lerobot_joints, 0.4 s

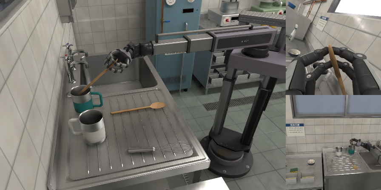R joints 45 126 177 99 -56 -37, 848 -503 293, 97 19 12, 10 -84 53, 0, tips 18 -14 142, 18 0 140, -18 8 144, -18 -7 143. Torso joints 827. Camera 1510 76 736, -69 -44 -57, -53 85 -1
{"j1.pos": 44.5, "j2.pos": 126.1, "j3.pos": 177.4, "j4.pos": 98.5, "j5.pos": -55.8, "j6.pos": -37.0, "grip.pos": 0, "thumb_x.pos": 18.1, "thumb_y.pos": -14.3, "thumb_z.pos": 142.1, "index_x.pos": 18.4, "index_y.pos": 0.2, "index_z.pos": 140.2, "middle_x.pos": -18.4, "middle_y.pos": 8.1, "middle_z.pos": 143.6, "ring_x.pos": -18.4, "ring_y.pos": -7.1, "ring_z.pos": 143.1, "t1.pos": 827.4}

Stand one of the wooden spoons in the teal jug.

{"j1.pos": 44.9, "j2.pos": 138.4, "j3.pos": 189.1, "j4.pos": 99.7, "j5.pos": -50.2, "j6.pos": -26.3, "grip.pos": 0, "thumb_x.pos": 18.1, "thumb_y.pos": -0.3, "thumb_z.pos": 135.8, "index_x.pos": 18.4, "index_y.pos": -26.3, "index_z.pos": 120.0, "middle_x.pos": -18.4, "middle_y.pos": -28.9, "middle_z.pos": 115.6, "ring_x.pos": -18.4, "ring_y.pos": 28.8, "ring_z.pos": 117.3, "t1.pos": 827.4}
